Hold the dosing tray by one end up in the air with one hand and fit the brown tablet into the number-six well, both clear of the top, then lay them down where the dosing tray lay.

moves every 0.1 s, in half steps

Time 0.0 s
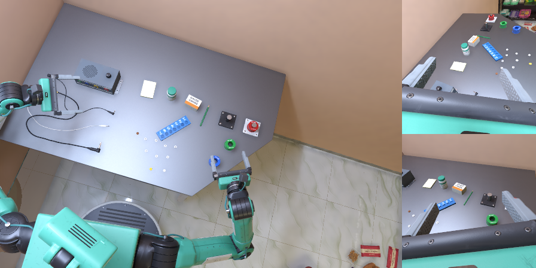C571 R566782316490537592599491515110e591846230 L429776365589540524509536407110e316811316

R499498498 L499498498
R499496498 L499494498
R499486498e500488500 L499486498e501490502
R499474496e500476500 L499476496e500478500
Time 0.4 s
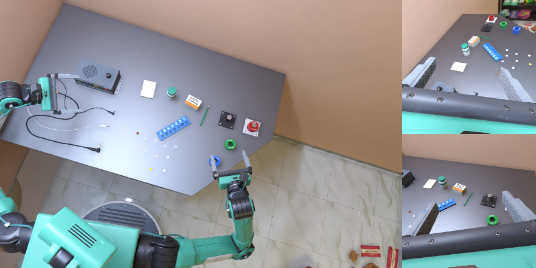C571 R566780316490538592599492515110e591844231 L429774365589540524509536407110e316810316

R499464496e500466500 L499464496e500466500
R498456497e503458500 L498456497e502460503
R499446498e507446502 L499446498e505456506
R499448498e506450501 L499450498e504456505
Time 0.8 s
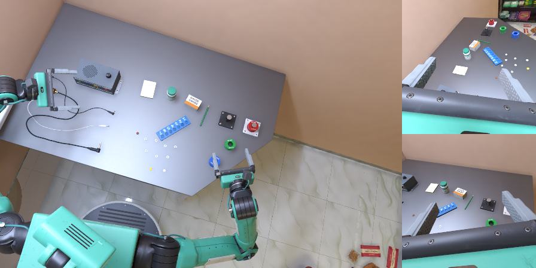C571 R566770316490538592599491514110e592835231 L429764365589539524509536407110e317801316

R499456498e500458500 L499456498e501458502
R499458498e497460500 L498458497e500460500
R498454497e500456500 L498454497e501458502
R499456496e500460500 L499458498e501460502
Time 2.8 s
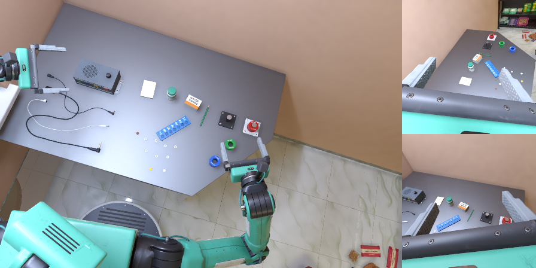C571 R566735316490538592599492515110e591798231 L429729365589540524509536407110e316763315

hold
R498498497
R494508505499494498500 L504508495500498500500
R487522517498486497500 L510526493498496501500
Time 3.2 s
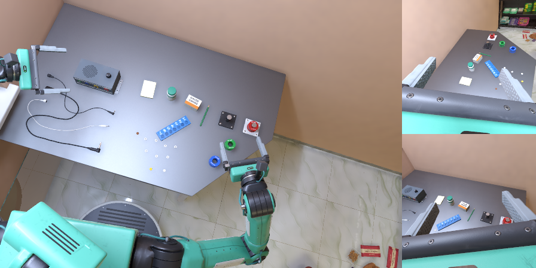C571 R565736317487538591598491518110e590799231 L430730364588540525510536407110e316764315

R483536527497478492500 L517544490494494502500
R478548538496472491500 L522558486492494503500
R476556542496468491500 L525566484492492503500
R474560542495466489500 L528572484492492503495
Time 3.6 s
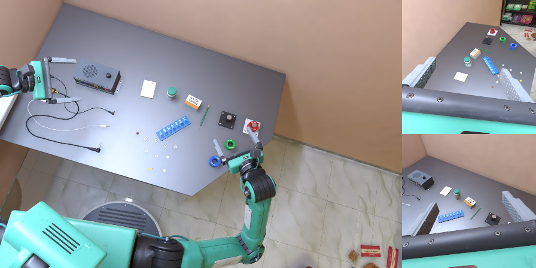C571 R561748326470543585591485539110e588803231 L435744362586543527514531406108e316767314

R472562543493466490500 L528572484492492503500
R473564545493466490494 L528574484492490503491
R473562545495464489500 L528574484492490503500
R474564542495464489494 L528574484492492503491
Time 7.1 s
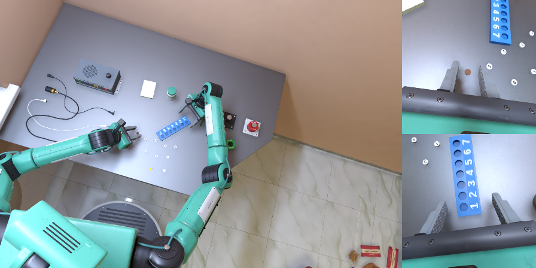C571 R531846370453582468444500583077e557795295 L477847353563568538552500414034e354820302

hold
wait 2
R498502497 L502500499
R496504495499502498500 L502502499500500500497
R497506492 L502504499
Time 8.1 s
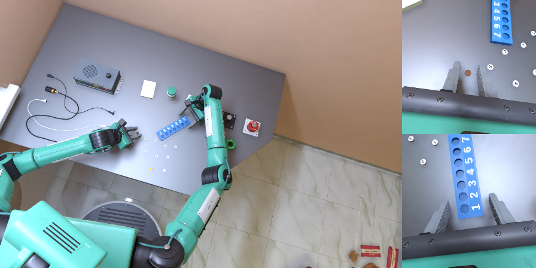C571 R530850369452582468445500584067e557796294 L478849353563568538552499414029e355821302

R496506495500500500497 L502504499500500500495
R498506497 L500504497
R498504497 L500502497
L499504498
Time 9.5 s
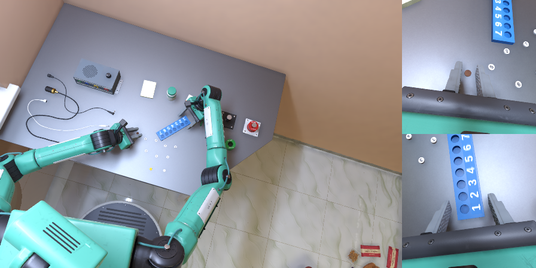C571 R530851369452582468445500584064e557797293 L478851353563568538552499414024e356821301

R498498497500500500491 L498496497
R498498497500502500460 L496494495502500499485
R499498498501502502460
R500498497501500502490
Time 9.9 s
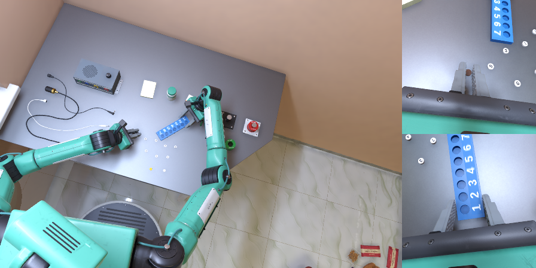C571 R530851369452582469446500584045e557797293 L478851353564567538552500414011e355821301

R500498497500500500490
R498498497500500500490 L498496501
R498492497 L497490500500500500497
R498484497 L499480498
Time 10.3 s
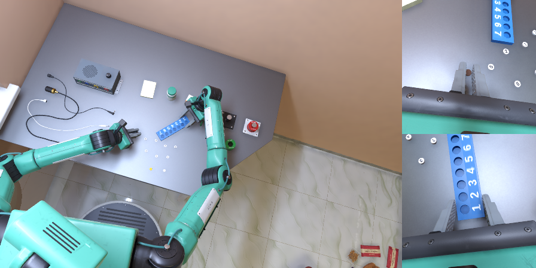C571 R530851369452582469446500584045e557797293 L478850353564567538552500414011e355821301

R499474498 L500466497
R497464500 L502452496500498500500
R494452499 L503438498500496500500
R492444499500498500500e517470510 L508426497500496500500
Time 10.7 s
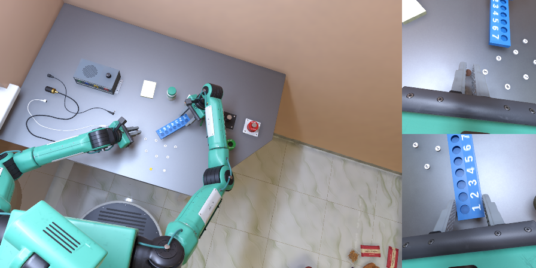C571 R530844369452582469446500584045e559796293 L478840353563567539553500415011e356820303

R486434498e524456512 L515418497500496500500
R480428500500498500500e522450516 L522414496500496500500
R473436500500498500500e515456517 L534416495500494500500
R468448501e507462522 L544424495501494502500
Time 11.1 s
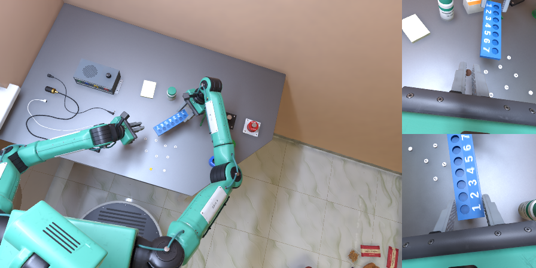C571 R526830369453582468444500583045e565786295 L483823352561567541556500417011e364816310

R470462503498498501500e500466520 L554442500501496502500
R472472503 L562462504500496500500
R477482502 L556488506
R483488500 L543506508
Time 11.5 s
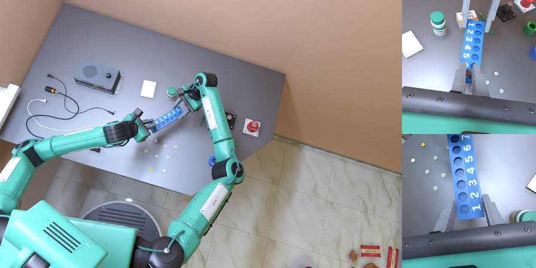C571 R520824370452582467444500583045e565782297 L496814354560568543558500419011e379814316

L526514508
R495496496 L514512505
R496496498
L499500498
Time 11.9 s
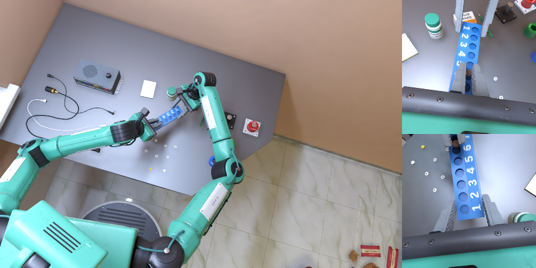C571 R519823371452582467444500583045e565782298 L500817355560568543558500419011e382814315

hold
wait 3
R496496495
hold
hold
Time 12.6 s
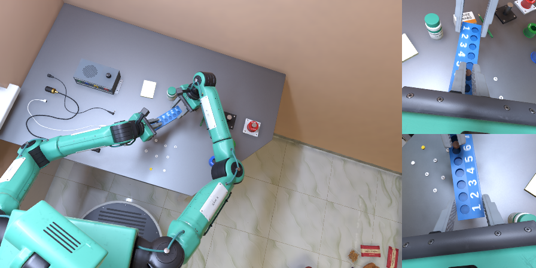C571 R519823370452582467444500583045e565782297 L500817355560568543558500419011e382814315

hold
L496504495
L495512494
L496514495
L498512497
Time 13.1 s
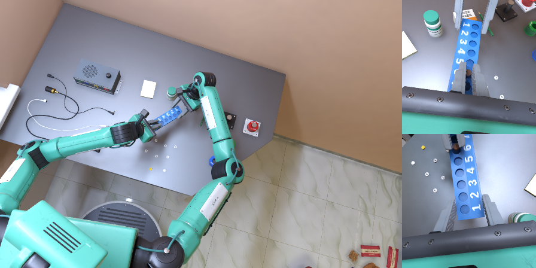C571 R519823370452582467444500583045e565782297 L500819355560568543558500419011e382815314

L498508497
L498504497
hold
hold
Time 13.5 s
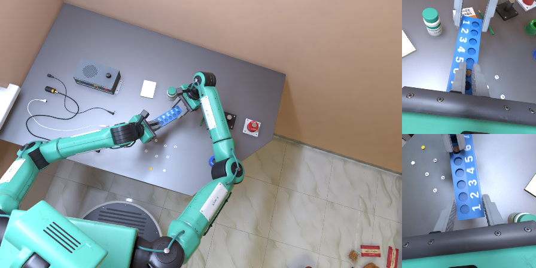C571 R519823370452582467444500583045e565782297 L500821354560568543558500419011e381816314

hold
L498500497
L498500497500500500507
L498500497
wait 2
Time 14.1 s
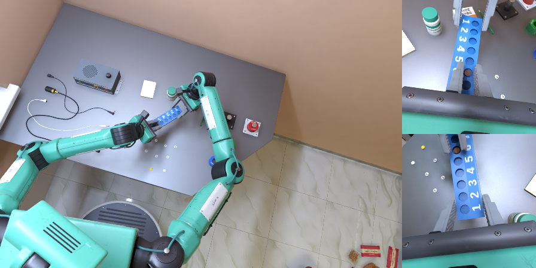C571 R519823370452582467444500583045e565782297 L500821354560568543558500419018e381816314

hold
L496492498
L495486496
L492476496
L489468495500500500510
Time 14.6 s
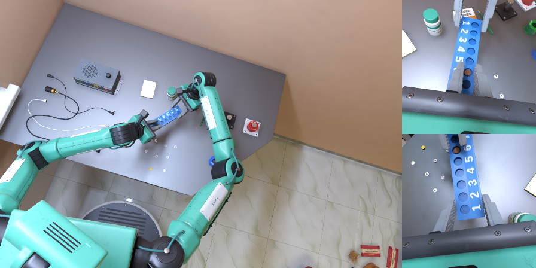C571 R519823370452582467444500583045e565782297 L500819354560568543558500419018e381815314

L488462494
L488458494500500500506
L489464495
L492474496
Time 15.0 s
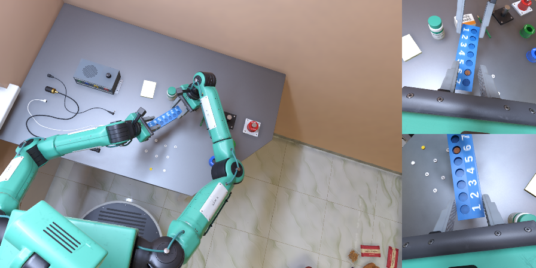C571 R519823370452582467444500583045e565782297 L497811353560568543558500419033e381812317

L495484496
L496492498
hold
hold
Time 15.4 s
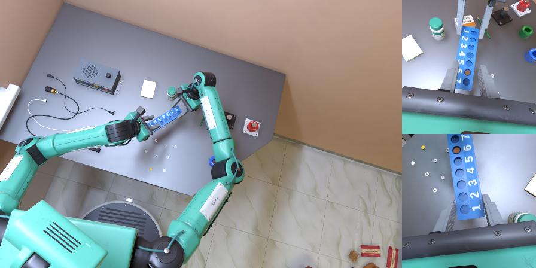C571 R519823370452582467444500583045e565782297 L497809353560568543558500419033e381812317

R509504496 L488496491
R520512493503500500500 L478494484
R527522493504502502500 L467490475
R530532493504502502500 L457486469
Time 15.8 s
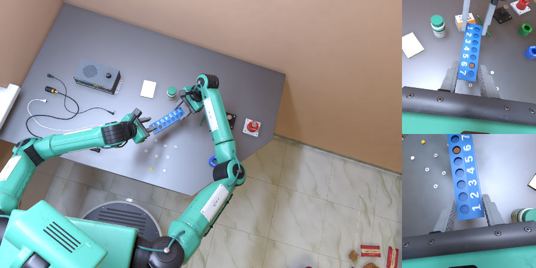C571 R523826370452582469444498583045e567783295 L493808350560568543558500419033e378812317

R528544494504502502500 L450486465
R525556494504502502500 L447486462
R519560496 L452486466
R512558496 L463488473
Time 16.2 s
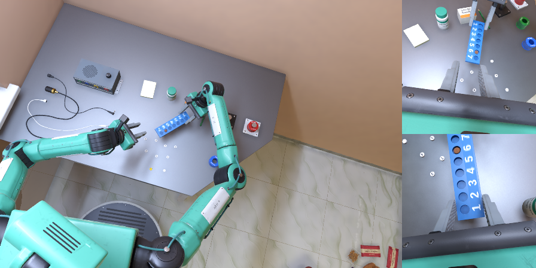C571 R529838369450582471445496584045e568786292 L483805343560568543558500419033e369814314

R506552498 L473494480
R503544498 L482496486
R500534497 L491496492
R498524497
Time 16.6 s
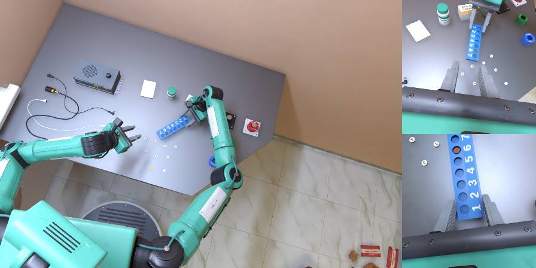C571 R530848369450582471445496584045e565789293 L479804340560568543558500419033e366814313

R498514497
R499506498
hold
hold
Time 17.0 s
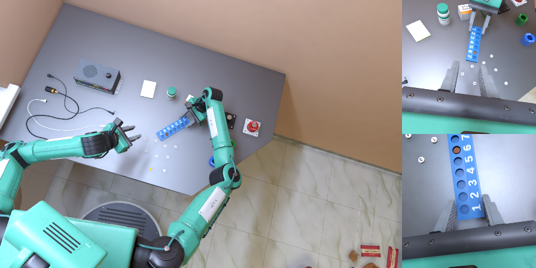C571 R530851368450582471445496583045e564790293 L479804340560568543558500419033e366814313

R499500498502500499519
hold
hold
hold
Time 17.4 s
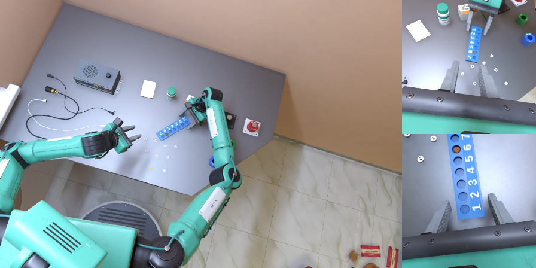C571 R530851369451582472445496583064e564790293 L479804340560568543558500419033e366814313

R498494497
R499486498
R502474499
R508456504
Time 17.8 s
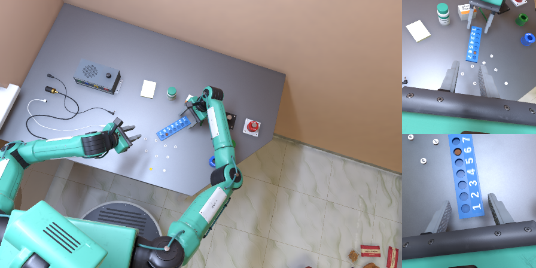C571 R531848369451582472445496583064e565789292 L479804340560568543558500419033e366814313

R517440510
R529434516
R540436520
R537448520
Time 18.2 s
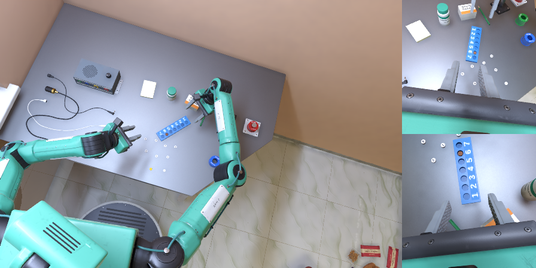C571 R538834373450582472445495584064e567783295 L479804340560568543558500419033e366814313

R528464514
R515480507
R503492500
hold
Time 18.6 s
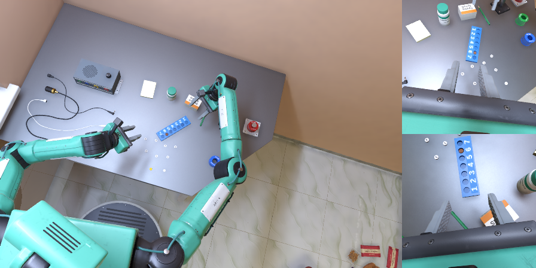C571 R541831375450582472445495583064e567779297 L479804340560568543558500419033e366814313

hold
hold
hold
hold
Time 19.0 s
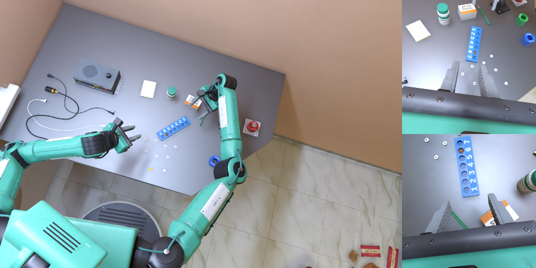C571 R541831375450582472445495583064e567779297 L479804340560568543558500419033e366814313

hold
hold
hold
hold
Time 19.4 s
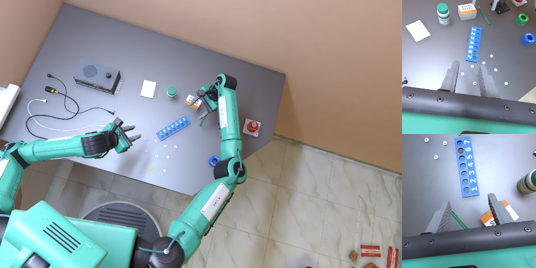C571 R541831375450582472445495583064e567779297 L479804340560568543558500419033e366814313

done
